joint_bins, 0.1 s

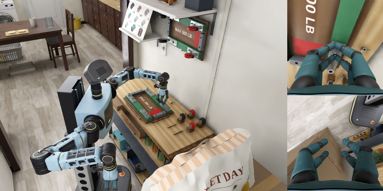R joints 82 126 -63 133 -72 101 90, 232 -450 162, 1 0 -100, -16 99 0, 33, tips 19 -25 131, 19 25 131, -19 25 131, -19 -25 131. L joints 66 74 -60 105 -94 99 80, 445 373 79, 0 0 -100, 63 78 0, 0, tips 19 6 131, 19 -7 131, -19 -7 131, -19 7 131. Torso joints 593. Base. Camera 445 -1081 1129, -8 82 -57, 99 11 1

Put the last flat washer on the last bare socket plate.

128 128 128 128 128 128 128 76 128 128 128 128 128 128 128 128 128 128 128 128 128 128 128 128 128 128 128 32 128 131 128 128 124 128 128 124 129 128 132 128 128 128 128 128
